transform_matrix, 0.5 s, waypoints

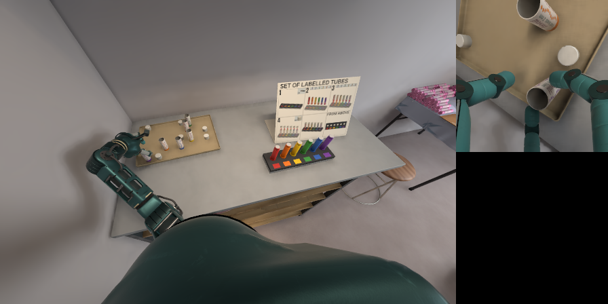R 636 219 78, 48 -13 -87, -84 22 -50, 46, tips 0 -31 153, 27 16 152, -27 16 152. Base. Head -18 53. Camera 100 -23 641, 56 -19 -80, -32 -95 0
matrix: -0.259 -0.836 0.483 0.636 -0.966 0.222 -0.132 0.219 0.003 -0.501 -0.865 0.078; gripper: 0.046; thumb: 0.000 -0.031 0.153; index: 0.027 0.016 0.152; middle: -0.027 0.016 0.152
base: 0.000 0.000 0.000
head: -0.321 0.934

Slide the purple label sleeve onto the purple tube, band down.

matrix: -0.258 -0.836 0.484 0.636 -0.966 0.222 -0.132 0.219 0.003 -0.501 -0.865 0.079; gripper: 0.035; thumb: 0.000 -0.032 0.153; index: 0.020 0.011 0.153; middle: -0.019 0.011 0.153
